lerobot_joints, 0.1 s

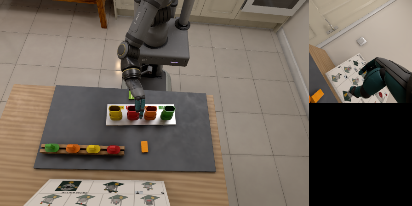R joints -31 13 -54 127 -49 -48 35, 550 -57 179, 65 6 -76, 73 24 64, 23, tips 12 15 104, 13 64 105, 5 37 62. Torso joints 495. Base. Camera 805 -59 782, -44 8 -90, -2 100 10
{"j1.pos": -31.0, "j2.pos": 12.7, "j3.pos": -53.5, "j4.pos": 127.0, "j5.pos": -49.3, "j6.pos": -48.0, "j7.pos": 35.0, "grip.pos": 28, "thumb_x.pos": 12.4, "thumb_y.pos": 14.7, "thumb_z.pos": 104.2, "index_x.pos": 12.7, "index_y.pos": 63.6, "index_z.pos": 104.8, "middle_x.pos": 5.4, "middle_y.pos": 36.7, "middle_z.pos": 62.2, "t1.pos": 495.3, "forward.pos": 0.0, "left.pos": 0.0, "turn_left.pos": 0.0}

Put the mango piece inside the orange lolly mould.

{"j1.pos": -38.9, "j2.pos": 12.8, "j3.pos": -51.9, "j4.pos": 127.1, "j5.pos": -23.1, "j6.pos": -30.4, "j7.pos": 35.1, "grip.pos": 28, "thumb_x.pos": 12.2, "thumb_y.pos": 14.5, "thumb_z.pos": 104.1, "index_x.pos": 12.7, "index_y.pos": 63.7, "index_z.pos": 104.7, "middle_x.pos": 5.3, "middle_y.pos": 36.8, "middle_z.pos": 61.5, "t1.pos": 495.3, "forward.pos": 0.1, "left.pos": 0.1, "turn_left.pos": 0.0}
